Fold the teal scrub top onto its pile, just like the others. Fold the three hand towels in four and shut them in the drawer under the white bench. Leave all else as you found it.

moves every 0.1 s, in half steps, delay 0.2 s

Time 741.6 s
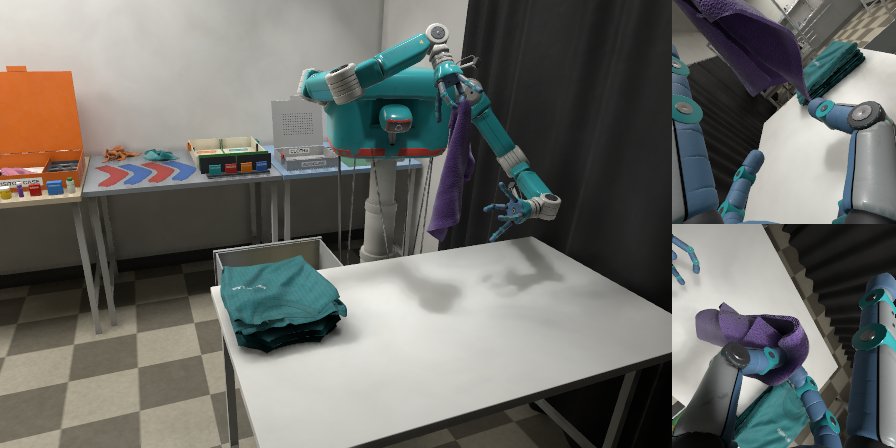C523 R587554599527579445418489444003t500493619i583500619m500510620r425500622e510542612 L630638611407500464464500593056t500535623i594500611m500465623r407500612e671619700

hold
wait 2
L496502501500500502500
L490506501
L484512498501500504500
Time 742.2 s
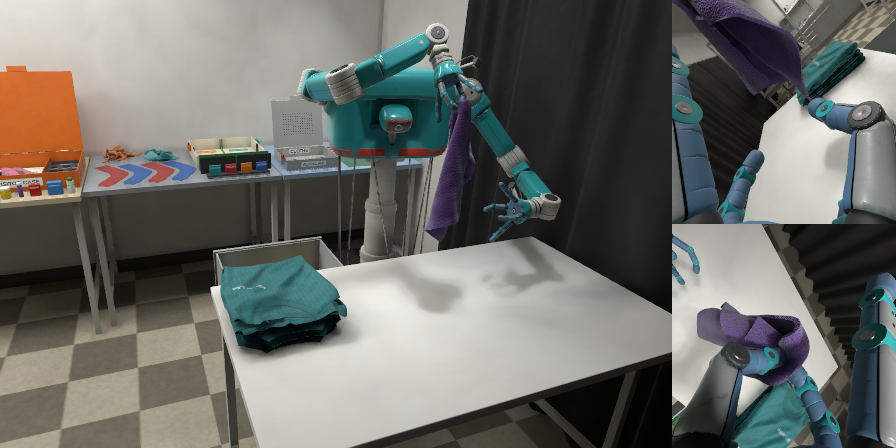C523 R587554599527579445418489444003t500493619i583500619m500510620r425500622e510542612 L630638611407500464464500593056t500535623i594500611m500465623r407500612e670619700

L481516495503500507500
L477520495503500507500
L473520494503500507500
L471522494505500509500
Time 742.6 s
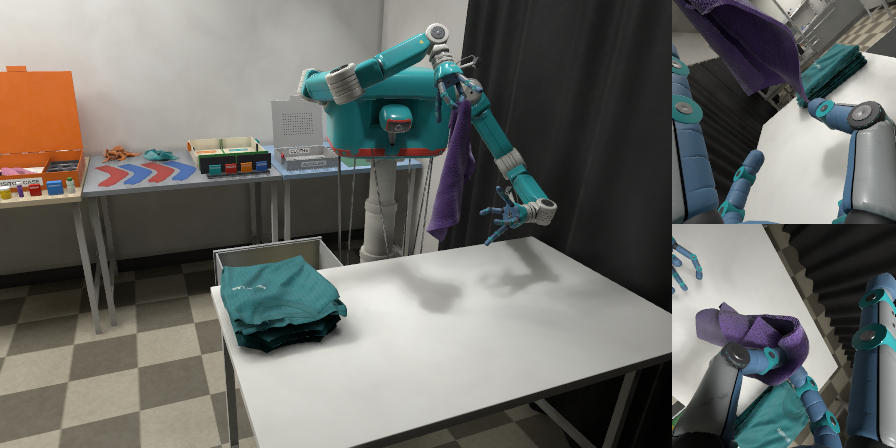C523 R587554598527579445418489444003t500493619i583500619m500510620r425500622e510542612 L625642610407496464464497593056t500535623i594500611m500465623r407500612e667621698

L469520493505500509500
L469520493505498509500
L469518493503498507500
L469516491503500508500
